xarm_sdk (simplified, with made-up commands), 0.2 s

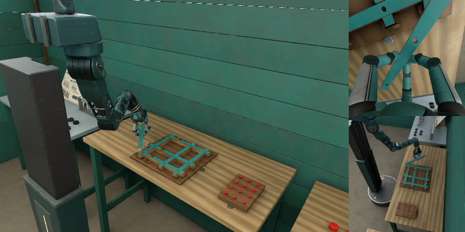R 492 168 81, 0 1 -100, -65 76 1, 16, tips 0 -27 153, 9 5 149, -9 5 148. Base. Camera -446 -818 836, 71 56 -43, 62 -78 2
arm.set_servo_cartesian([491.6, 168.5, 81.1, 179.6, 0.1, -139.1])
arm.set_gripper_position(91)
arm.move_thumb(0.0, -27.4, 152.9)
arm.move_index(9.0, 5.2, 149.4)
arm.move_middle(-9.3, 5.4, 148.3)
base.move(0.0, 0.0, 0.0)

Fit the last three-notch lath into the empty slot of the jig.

arm.set_servo_cartesian([516.4, 107.1, 81.0, 180.0, -0.1, -155.6])
arm.set_gripper_position(4)
arm.move_thumb(0.0, 0.6, 138.9)
arm.move_index(3.0, -10.8, 141.4)
arm.move_middle(-5.3, -7.7, 143.3)
